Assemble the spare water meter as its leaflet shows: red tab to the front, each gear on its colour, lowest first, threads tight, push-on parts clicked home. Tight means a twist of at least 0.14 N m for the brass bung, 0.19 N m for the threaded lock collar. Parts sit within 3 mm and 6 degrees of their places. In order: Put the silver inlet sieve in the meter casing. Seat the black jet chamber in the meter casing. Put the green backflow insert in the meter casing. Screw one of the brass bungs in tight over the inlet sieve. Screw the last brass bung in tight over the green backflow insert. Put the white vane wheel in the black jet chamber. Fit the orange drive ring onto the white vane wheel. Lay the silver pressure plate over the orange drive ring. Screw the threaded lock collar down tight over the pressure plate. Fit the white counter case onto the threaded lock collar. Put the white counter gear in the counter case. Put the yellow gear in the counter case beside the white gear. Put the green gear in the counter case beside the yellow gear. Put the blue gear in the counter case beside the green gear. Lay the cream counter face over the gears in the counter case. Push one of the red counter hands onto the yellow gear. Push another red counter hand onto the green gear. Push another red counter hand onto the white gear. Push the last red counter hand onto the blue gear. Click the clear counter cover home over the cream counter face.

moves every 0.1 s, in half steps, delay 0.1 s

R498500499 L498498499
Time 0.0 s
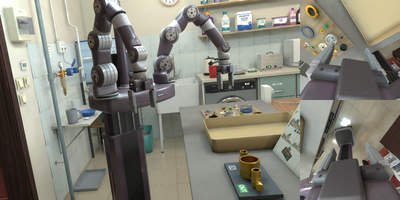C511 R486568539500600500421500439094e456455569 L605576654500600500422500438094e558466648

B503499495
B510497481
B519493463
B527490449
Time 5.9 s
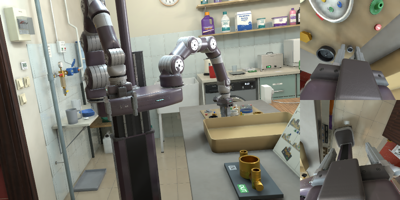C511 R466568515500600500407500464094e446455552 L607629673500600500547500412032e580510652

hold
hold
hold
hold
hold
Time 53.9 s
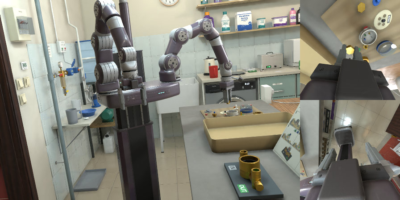C511 R475568558500600500410500457094e451455593 L612603672501600501573499569024e580483665

L482478378499524502500
L482480383497524501500
L483482390497526501500
L486484409497524501500
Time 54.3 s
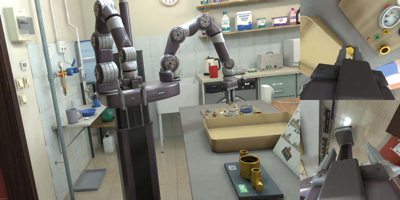C511 R475568558500600500410500457094e451455593 L609599647500600501584499554024e577479649

L488488435497518501500
L492492467497510501500
L497496489
L498498499498502499500
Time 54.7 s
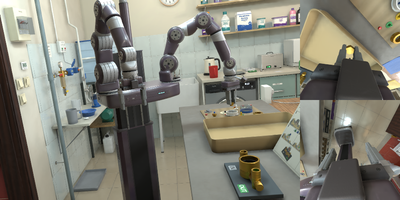C511 R475568558500600500410500457094e451455593 L607597639500600500588500547024e575477644

hold
hold
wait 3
L498498504
hold
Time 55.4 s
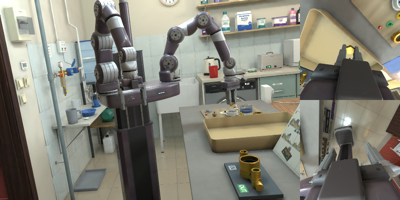C511 R475568558500600500410500457094e451455593 L607597639500600500589500546024e575477644

hold
hold
B503498500
B513492500
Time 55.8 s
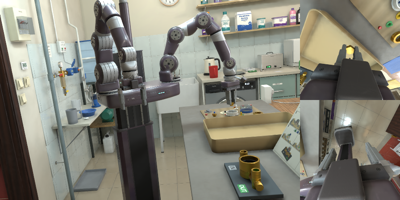C511 R475568558500600500410500457094e451455593 L608597639500600500589500546024e575477644

B526483500
B538476500
B544472499
B545471499
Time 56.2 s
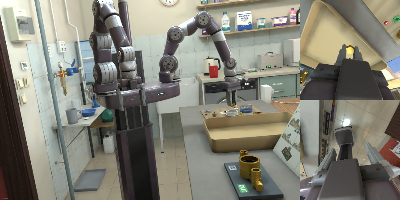C511 R473568544500600500410500457094e449456575 L606597625500600500589500546024e573477626

B540474500
B530480500
B517489500
hold
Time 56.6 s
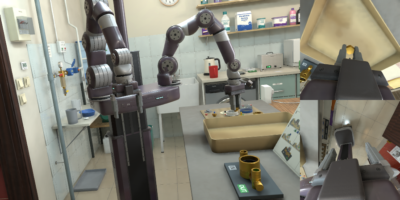C511 R470569523500600501410500457094e447455561 L603597604500600501589499546024e571477611

hold
hold
hold
hold
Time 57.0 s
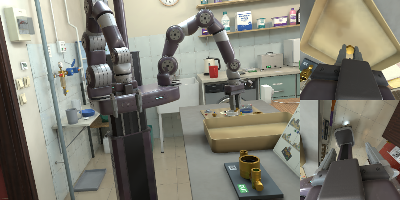C511 R471568526500600500410500457094e447455560 L604597606500600500589500546024e571477611

hold
hold
hold
hold
